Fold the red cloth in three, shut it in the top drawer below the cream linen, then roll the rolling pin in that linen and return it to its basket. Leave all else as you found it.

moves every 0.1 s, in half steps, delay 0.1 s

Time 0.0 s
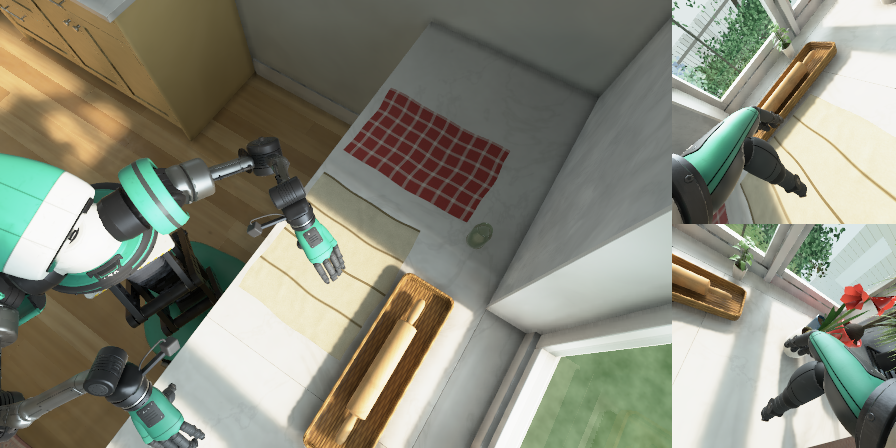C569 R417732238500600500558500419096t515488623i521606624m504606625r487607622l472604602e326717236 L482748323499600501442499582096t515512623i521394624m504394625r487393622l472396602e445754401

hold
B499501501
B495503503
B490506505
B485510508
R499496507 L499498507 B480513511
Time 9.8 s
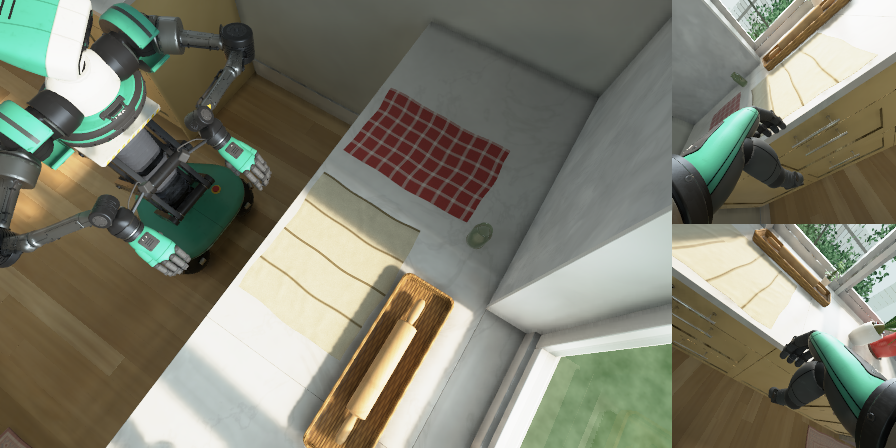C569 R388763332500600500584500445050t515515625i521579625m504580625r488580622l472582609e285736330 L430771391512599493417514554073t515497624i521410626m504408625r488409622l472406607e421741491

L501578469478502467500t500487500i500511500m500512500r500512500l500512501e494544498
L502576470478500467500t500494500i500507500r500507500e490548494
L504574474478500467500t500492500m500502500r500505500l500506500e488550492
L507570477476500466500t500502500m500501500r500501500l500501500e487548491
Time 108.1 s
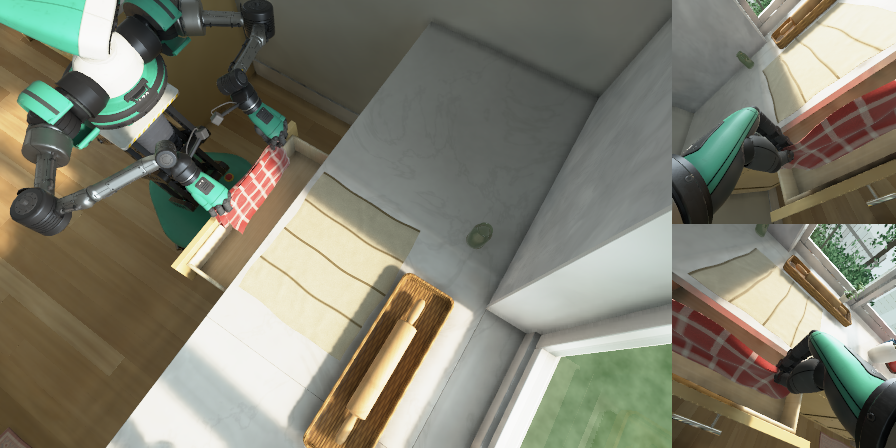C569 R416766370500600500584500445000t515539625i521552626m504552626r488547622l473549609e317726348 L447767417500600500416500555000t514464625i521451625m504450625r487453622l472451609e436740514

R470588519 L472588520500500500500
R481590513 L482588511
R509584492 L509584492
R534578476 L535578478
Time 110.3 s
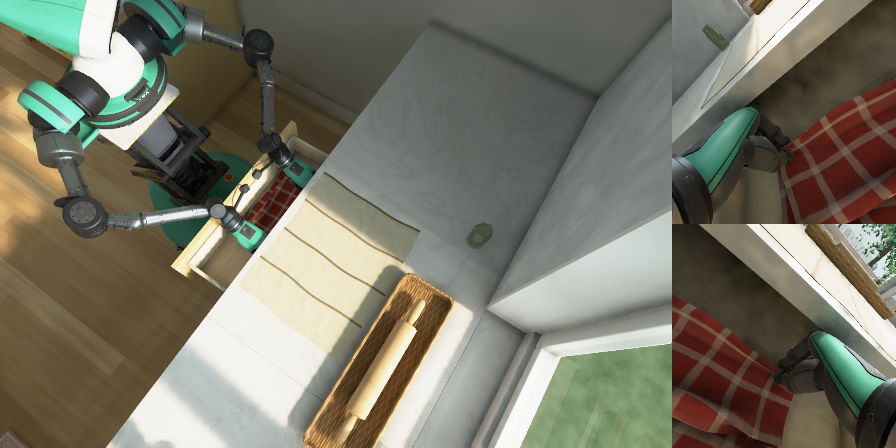C569 R435820358508600495584490446000t515539625i521552626m504552626r488547622l473549609e331748353 L465821405508600495417510555000t514463625i521451625m504450625r487453622l472451609e431761506

Rt500487499i500517500m500519500r499523501l498520501 L502494501t501512499i500481501m499481500r499477501l499481501
Rt500481500i500522501m500515500r500525500l500521500 Lt501518500i500476500m500478501r499476500l500479500
R496490502t500481500i500519499m500515500r500518499l501515499 L496488502i500481498m500484500r501483499
R492476506t500490500i500510499l501509499 L490476505m501489499r501492499l501491499e506486508
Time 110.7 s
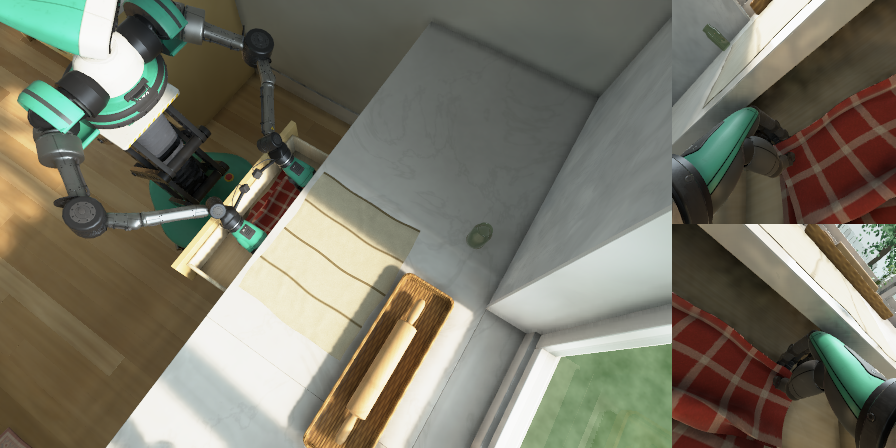C569 R435820358508600495583490446022t515529625i521564627m504567625r487567623l471568610e331748353 L466820405508600495417510555023t515472624i521435627m504433626r486433623l471433610e431761506

R480460514502500501500i500503499l501505500 L478460513502500501500i500497500l501495499e508478518
R461448527502500504500m500502500 L462446525503500503500m500496500e510476528
R453436533505500507500l501501500 L451434532505500507500m500498500e509474532
R453426533506500508500 L451424532505500510500m500502501l500499500e510470528
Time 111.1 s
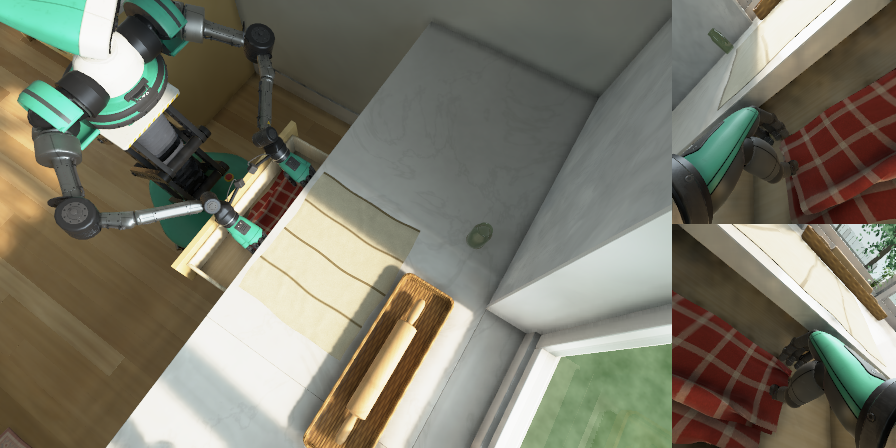C569 R431813360508600495583491446041t515519625i521574626m504575625r487575621l472577610e327745351 L462814407508600495417509555042t515481625i521425626m504422625r487425622l472424609e432757509

R465416525506500508500 L462416522506500508500m500503501e508466518
R476418519503500508500 L474416515505500507500m500503500e509466508
R485424511503500505500 L484422510503500505500m500502500
R488438508503500505500 L488434508503500505500
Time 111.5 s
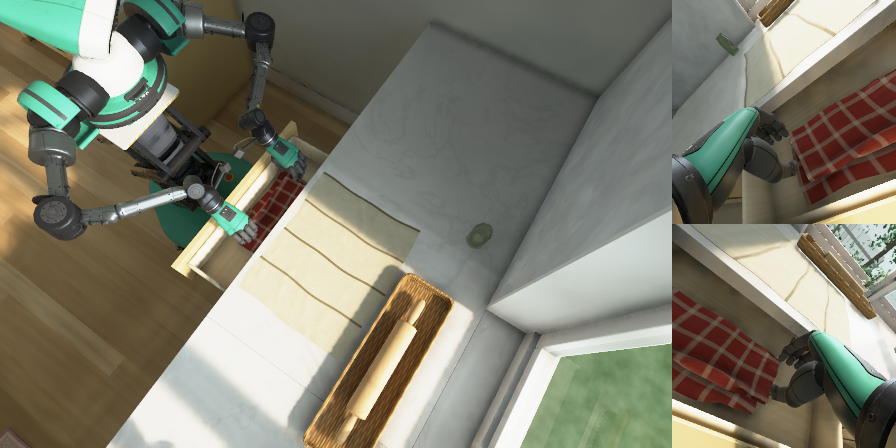C569 R423798366503600498584496445041t515519625i521574626m504575625r487575621l472577609e321738348 L454798412503600498416504555041t515481625i521426626m504424626r487425622l472423609e434751514

R492448506 L492448506
R495462506 L492462503503500503500
R497476503 L495476503
R499490502502500501500
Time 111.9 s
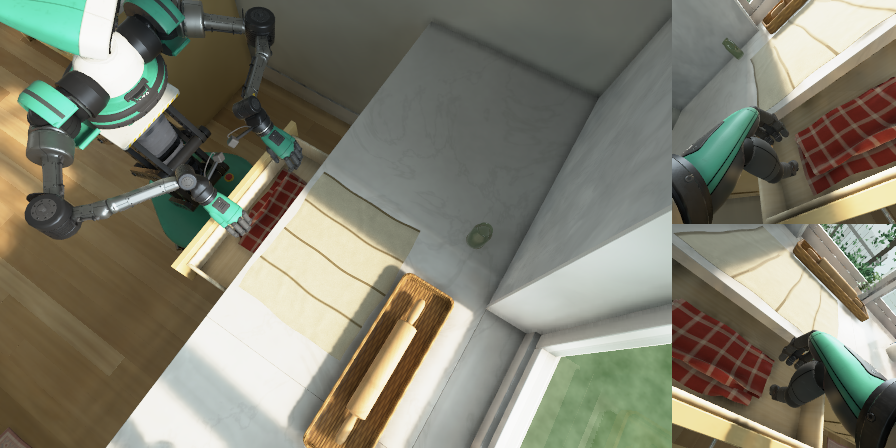C569 R421788367501600500584499445041t515519625i521574626m504575625r487575621l472577609e320734348 L452788414501600499416501555040t515481625i521426626m504425626r487425622l472423609e435747514

hold
hold
R488488492t500498500i500503500m500502500r500502500l500502500 L482502500498500499500t500502500i500498500m500498500r500498500l500498500
R475476480t500496500i500505500m500504500r500505500l500505500 L459502501495500496500t500508500i500492500m500492500r500492500l500493500
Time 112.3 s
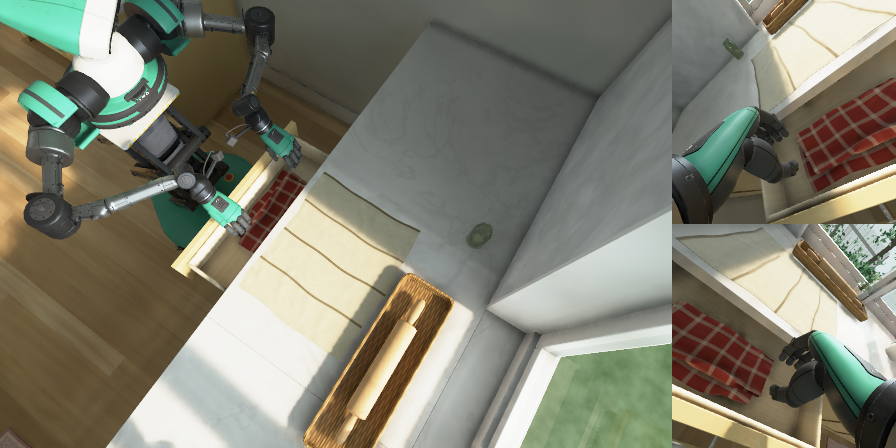C569 R421786367500600500584500445041t515519625i521574626m504575625r487575621l472577609e320733348 L451786414500600500416500555040t515481625i521426626m504425626r487425622l472423609e435747514

R455460466m500504500 L428506501495500493500t500513500i500487500m500487500r500487500l500487500
R443450459 L406506501494500489500t500516500i500484500m500484500r500484500l501487499e498506493
R434440451 L391508500494500489500t500517500i500483500m500483500r500483500l501488497
R434438448 L388508501494500489500t500513500i500487500m500487500r500488500l500490496
